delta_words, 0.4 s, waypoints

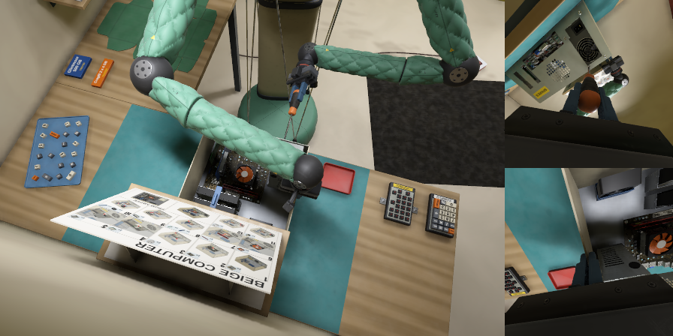R 132 976 286, 0 100 0, -96 0 29, 3. L 148 979 644, -29 0 -96, 64 -74 -20, 29. Base. Camera 1138, -1 93 36, 100 1 0

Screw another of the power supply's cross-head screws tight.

R right 0 tipaway 0 close 3 L away 1 tipaway 15 tipleft 52 close 28 B500500499
